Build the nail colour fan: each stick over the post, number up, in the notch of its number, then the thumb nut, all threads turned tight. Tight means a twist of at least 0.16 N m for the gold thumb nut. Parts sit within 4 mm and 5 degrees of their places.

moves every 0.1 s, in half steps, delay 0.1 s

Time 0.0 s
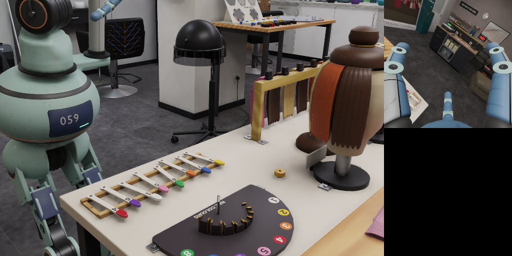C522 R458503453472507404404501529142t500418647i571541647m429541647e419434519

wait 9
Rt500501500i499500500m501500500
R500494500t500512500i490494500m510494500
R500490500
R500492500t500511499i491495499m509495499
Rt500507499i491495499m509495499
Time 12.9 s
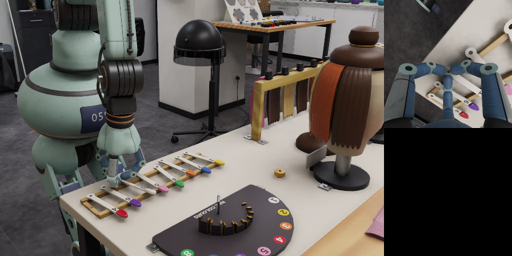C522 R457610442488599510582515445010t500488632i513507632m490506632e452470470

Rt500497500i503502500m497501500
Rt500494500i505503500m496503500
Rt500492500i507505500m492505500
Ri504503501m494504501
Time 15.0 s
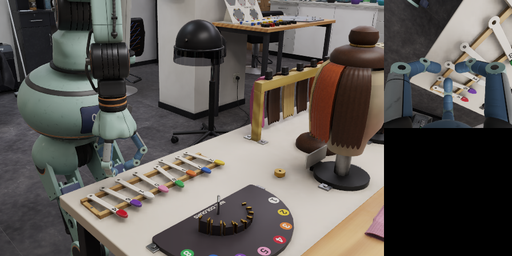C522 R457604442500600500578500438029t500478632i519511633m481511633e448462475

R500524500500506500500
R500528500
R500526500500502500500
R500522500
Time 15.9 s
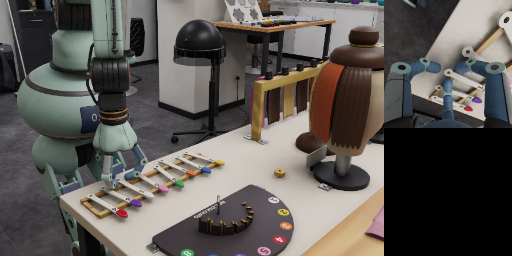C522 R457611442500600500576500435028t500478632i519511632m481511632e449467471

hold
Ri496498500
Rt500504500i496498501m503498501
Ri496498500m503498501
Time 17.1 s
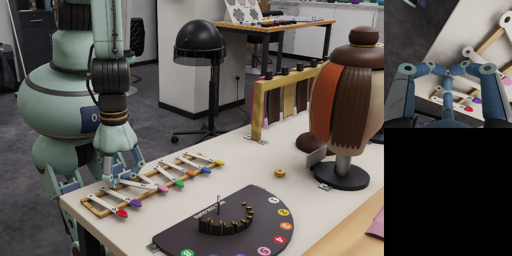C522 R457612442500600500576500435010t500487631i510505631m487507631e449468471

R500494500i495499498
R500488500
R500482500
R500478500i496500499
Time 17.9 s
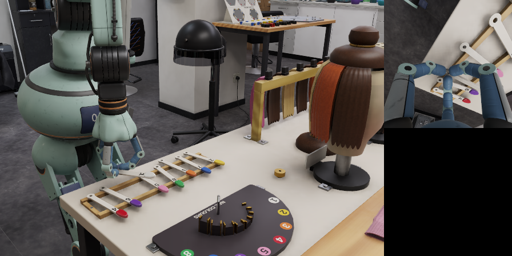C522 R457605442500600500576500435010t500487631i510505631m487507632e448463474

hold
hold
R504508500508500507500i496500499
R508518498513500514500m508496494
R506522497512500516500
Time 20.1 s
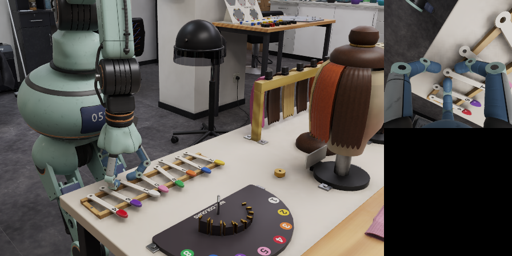C522 R458611442495600504577507437028t500478633i519510632m481510632e451469471

Ri500501501
hold
hold
Rt500505500i496498501m503498501
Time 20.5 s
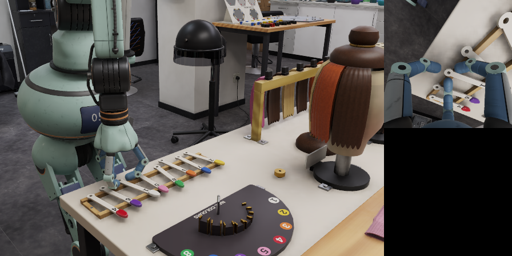C522 R458611442500600500578500438027t500478633i519510632m482511632e450468471

hold
Rt500505500m504498501
Rt500504500i496498501m504498501
Rt500504500i496498501m504498501
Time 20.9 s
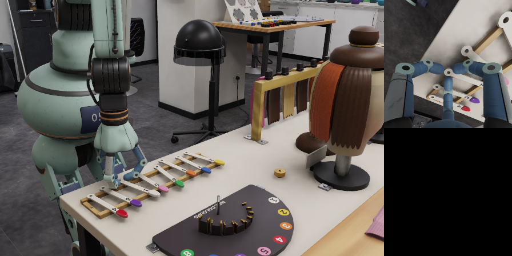C522 R458611442500600500578500438019t500483633i515509632m485509632e450468471

Rt500504500i496498501m504498501
Rt500504499i498499500m504497500
Rt500502500i500501500m499500500
Rt500501499i496499498m503498498
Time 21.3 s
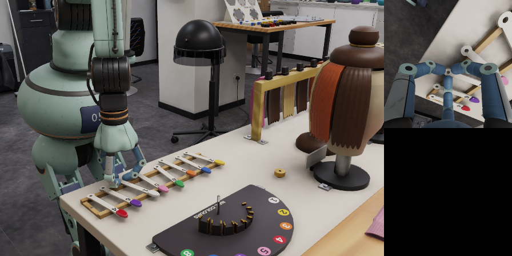C522 R458611442500600500578500438013t500487633i513507633m487507633e449468471

Rt500502497i494497496m505497496
hold
Rt500502498m505497497
hold
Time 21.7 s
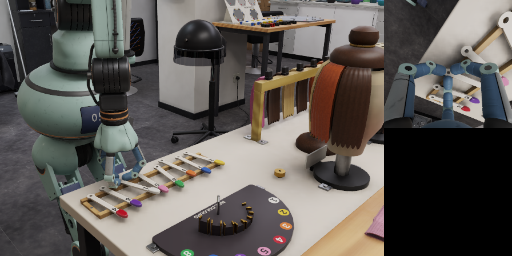C522 R458611442500600500578500438012t500487631i513506632m487507632e450468471

Ri495499497m505498498
hold
R500500500
R499494502i494500498
R500486500t500501500
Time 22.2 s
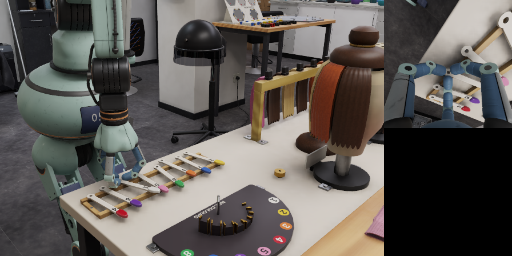C522 R458611442500600500578500438011t500487631i513506632m487507632e450468471

R500478500
R500476500m506498497
R500478500i494500497
R500482500
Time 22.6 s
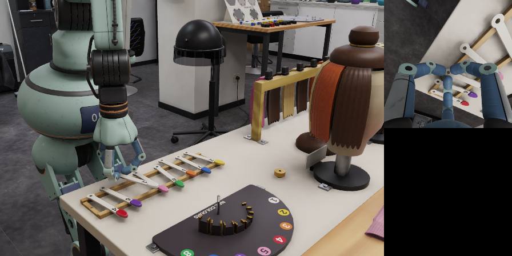C522 R458607442500600500578500438011t500488632i512506633m487507633e449465473

hold
hold
hold
R510486494500494500500
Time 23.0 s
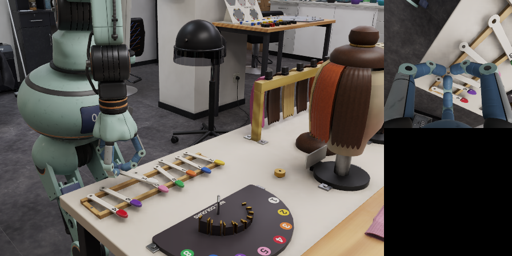C522 R458605442500600500578500438011t500488632i512506633m487507633e448463474

R524472486500488500500
R547462474502476501500
R568460463501462503500m506498496
R584462451501452503500
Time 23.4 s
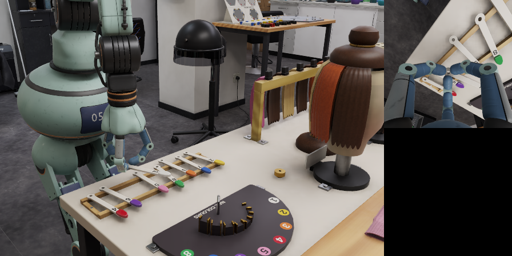C522 R465599438499600501586501449011t500488632i512506633m487507633e449461477

R593472447501446503500
R597482445501442503500
R598490443501440503500
R599496444501442503500
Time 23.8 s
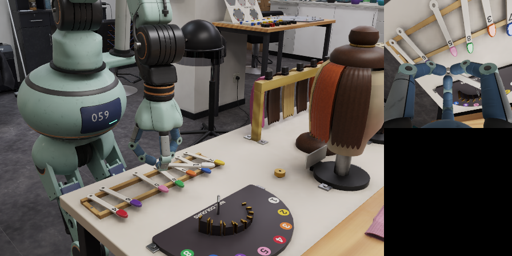C522 R485593426496600500599504487011t500488632i512506633m487507633e456465477

R596502447499446502500
R592506449498450499500
R585512452498456499500t500500501m507498496
R563514463498472499500i494500496
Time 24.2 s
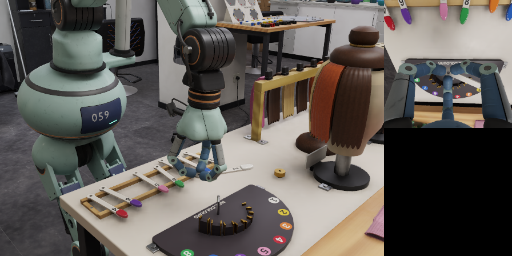C522 R505593415495600499596505527011t500488632i512506633m487507633e466478473

R542512476498486499500
R520506489t500502498i495498497m505498497
hold
hold
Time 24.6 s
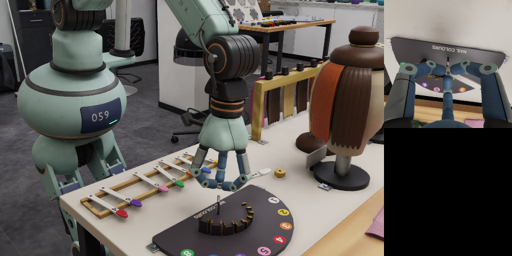C522 R513596410495600498593506536011t500488632i512506632m487507633e471488470

hold
R498514496496500502500
R496526495494502506500
R499522497
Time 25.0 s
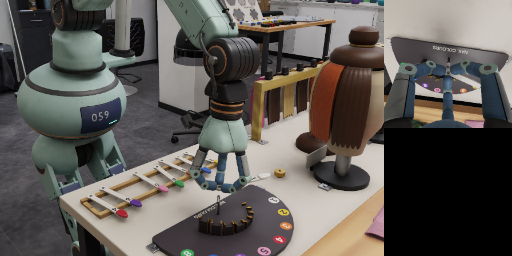C522 R512598410494600496593507536011t500488632i512506632m487507633e471489470

R501512498
R500506500499500502500
R500506500
R500504500
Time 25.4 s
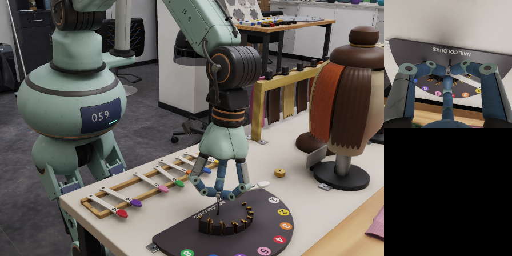C522 R512600410492600495593509535011t500488632i512506632m487507632e472491470

R500504500t500501499
R500504500
hold
hold
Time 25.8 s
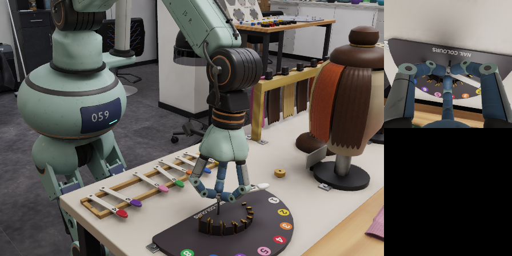C522 R512601410492600495593510535011t500487632i512506632m487506632e472492470

hold
R500512500
R500524500
R500530500499502497500
R500530500
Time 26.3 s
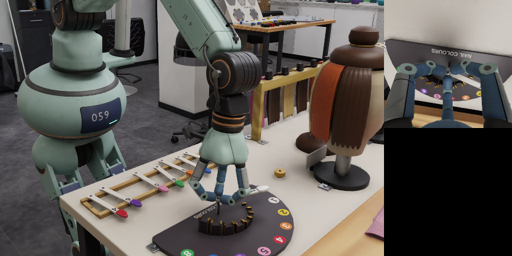C522 R512603410491600495593510535011t500487632i512506632m487506632e472494469

R500526500
R500524500i494499496
R500518500
R500512500
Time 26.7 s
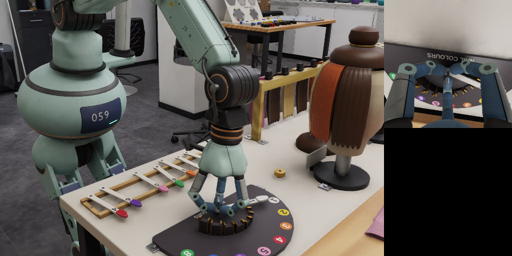C522 R512609410493600495594509534011t500487632i512506632m487506632e473497468

R500506500
hold
hold
Rt500501500i497499499m503499499
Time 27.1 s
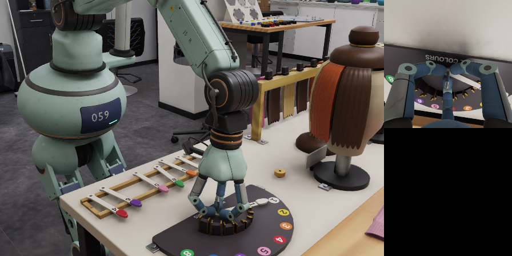C522 R512611410493600495594509534011t500487632i512506632m487506632e473498468

Rt500500501i499500500m501500500
Rt500498500i502501500m498501500
Rt500495500i504502500m496502500
Rt500492500i507505500m493505500
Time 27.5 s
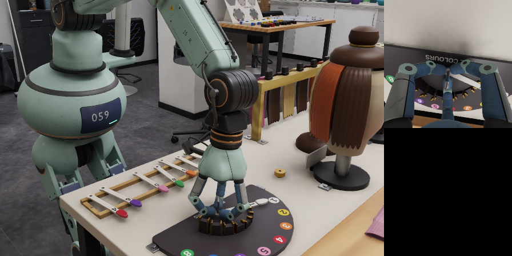C522 R512611410493600495594509534012t500487632i513506633m487506632e473498468

Rt500493500
Ri505505500m497503500
Ri504504500
hold
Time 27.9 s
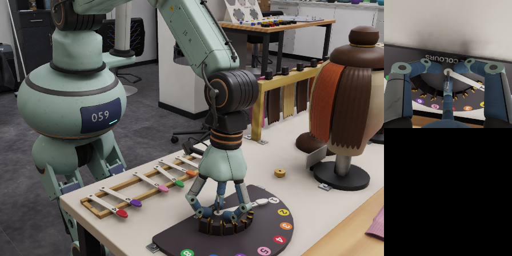C522 R512611410493600495594509534027t500479632i518510632m481511632e473498468

Ri502502501
R500492500
R500474500
R498454508501502498500i499499500
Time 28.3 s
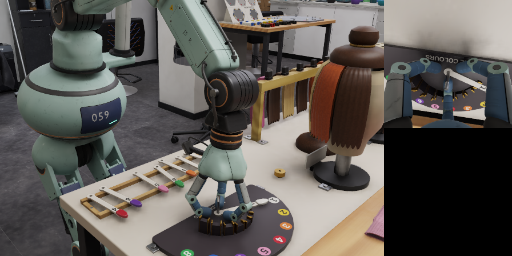C522 R512611410493600495594509534029t500478632i521512632m481511632e473498468

R494438522501504498500i498498500
R488440549500512500500
R480462579501524498500
R476482597504534498500
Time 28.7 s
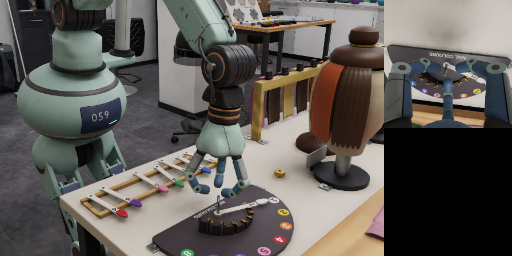C522 R511599415494600495595508530028t500478632i520511633m481511632e471486472

R475492599504536498500
R477496595504538498500
R476500593502538497500
R476502593501538498500
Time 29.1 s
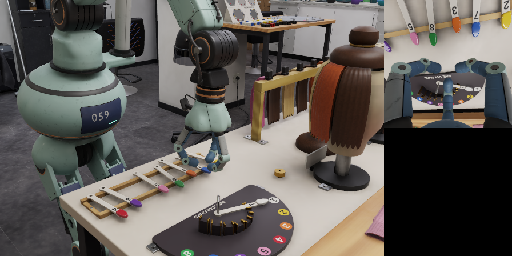C522 R506596436495600498600505504028t500478632i519511633m481511632e469471481

R476504593501538498500
R477508595502538497500
R475512594502536497500
R475518594502536497500
